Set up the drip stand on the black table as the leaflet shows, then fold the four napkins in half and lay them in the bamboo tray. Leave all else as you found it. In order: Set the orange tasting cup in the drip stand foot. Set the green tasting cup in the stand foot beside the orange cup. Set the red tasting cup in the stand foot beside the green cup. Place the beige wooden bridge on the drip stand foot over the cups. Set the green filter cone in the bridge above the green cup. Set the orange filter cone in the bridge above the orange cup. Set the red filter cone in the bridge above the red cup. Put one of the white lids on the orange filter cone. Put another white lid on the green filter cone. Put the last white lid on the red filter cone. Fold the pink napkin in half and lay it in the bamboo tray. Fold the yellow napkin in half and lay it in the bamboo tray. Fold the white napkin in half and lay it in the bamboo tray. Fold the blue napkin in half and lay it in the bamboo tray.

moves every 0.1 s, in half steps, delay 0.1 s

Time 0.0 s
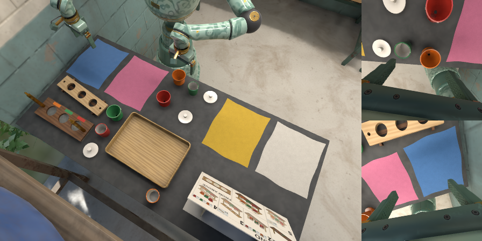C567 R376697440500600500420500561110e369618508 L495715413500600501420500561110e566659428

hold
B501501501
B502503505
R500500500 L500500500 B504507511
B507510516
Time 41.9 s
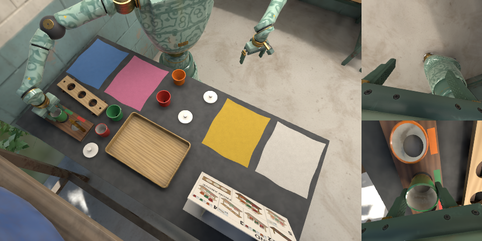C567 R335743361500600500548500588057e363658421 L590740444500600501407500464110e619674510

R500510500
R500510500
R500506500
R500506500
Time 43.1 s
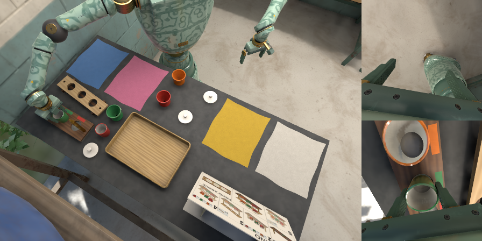C567 R336747361500600500548500588057e364660419 L590740444500600501407500464110e619674510

hold
R500498502
hold
hold
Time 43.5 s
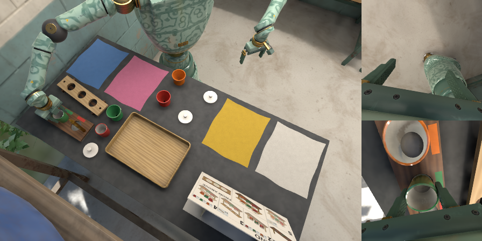C567 R336747361500600500548500588057e364660419 L590740444500600501407500464110e619674510

R500500502500500500522
hold
hold
hold
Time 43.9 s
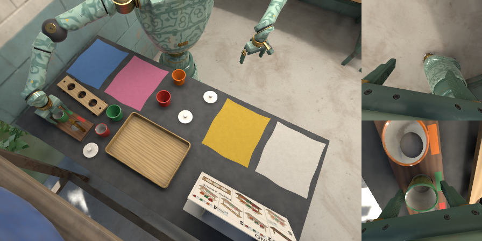C567 R336747361500600500548500588079e364660419 L590740444500600501407500464110e619674510

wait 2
R500490500
R500482498
R500472500
R500464500
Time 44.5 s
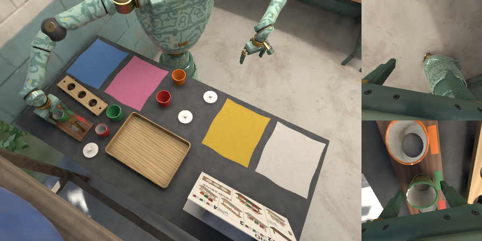C567 R335744361500600500548500588079e363658421 L590740444500600501407500464110e619674510

R500454500
R500450502
R500468500
R500490500
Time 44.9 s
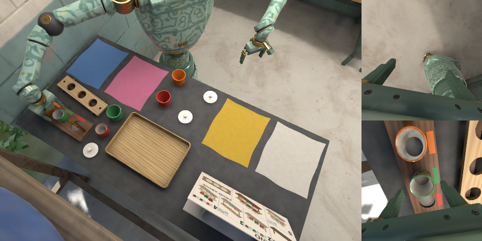C567 R335735361500600500548500588079e361655424 L590740444500600501407500464110e619674510

hold
hold
R508484510498504500500
R521466519498510500503
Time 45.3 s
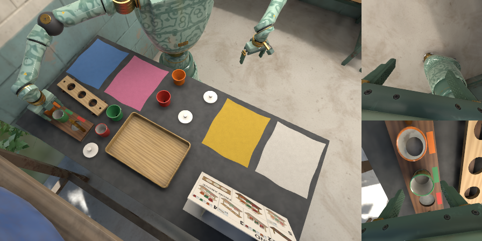C567 R336734361500600500549500587079e360654426 L590740444500600501407500464110e619674510

R533450529500516500500
R543442534500520498500
R551450532498524496500
R553464528498528496500
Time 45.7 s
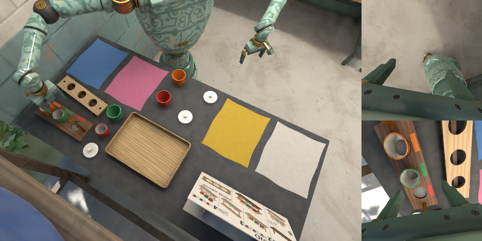C567 R345722368500600498562501579082e356649439 L590740444500600501407500464110e619674510

R555474520496530494500e492496540
R557480514492532492500
R559484512492532492500
R558486508492530492500
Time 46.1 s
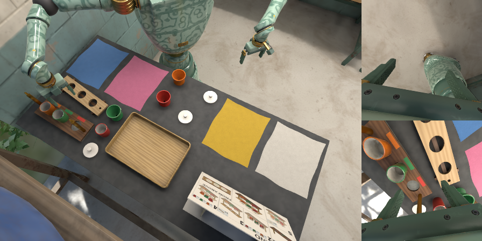C567 R358717371503600492579503562082e354648447 L590740444500600501407500464110e619674510

R558488502492528492500
R558490496492530492500
R556492490492530492500
R553494486492530492500
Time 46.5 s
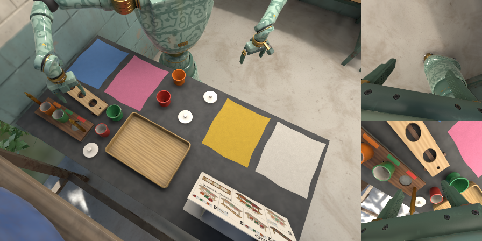C567 R371715370505599484591502542082e354648449 L590740444500600501407500464110e619674510

R551498476492530494500
R549500468490528494500e501516480
R550506460486526495500
R554514454482526497500
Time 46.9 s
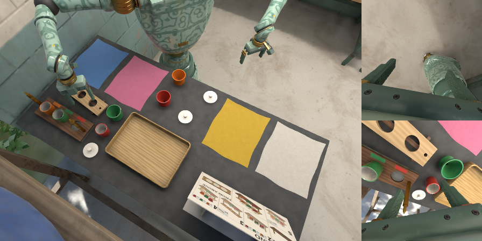C567 R382716363505597475598501521082e354651444 L590740444500600501407500464110e619673510

R552522452482526497500
R548528450484526497505
R534542451488518498500
R518554451494508498504
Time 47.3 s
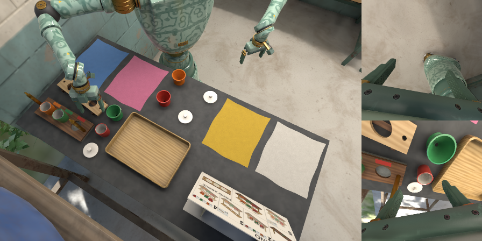C567 R392723352501593463600501504087e357653433 L590740444500600501407500464110e619673510

R506550460498504498500
R499538472
R495520486
hold
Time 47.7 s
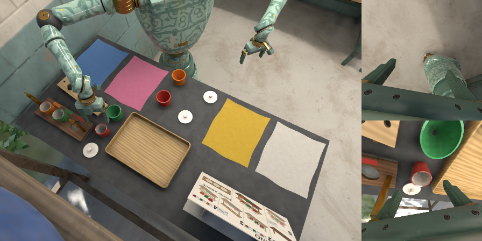C567 R393731345501593463600500502090e360654426 L590740444500600501407500464110e619673510

hold
hold
R500508498
R500518496
R502530494
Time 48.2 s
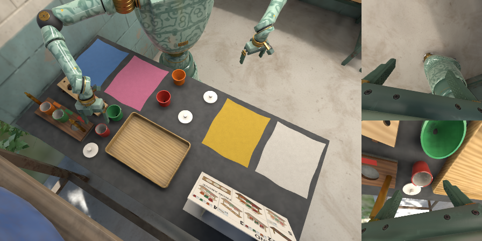C567 R393733345501593463600500502090e361655425 L590740444500600501407500464110e619673510

R502538492
R502540490
R502540488
R502540488
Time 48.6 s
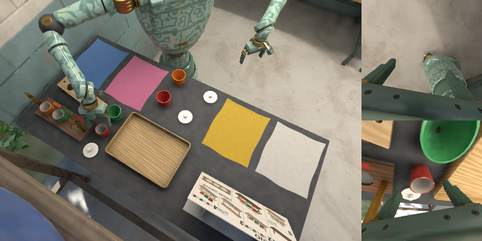C567 R393741343501593463600500502090e363657420 L590740444500600501407500464110e619673510

R500538488
R500530490
R500522494
hold
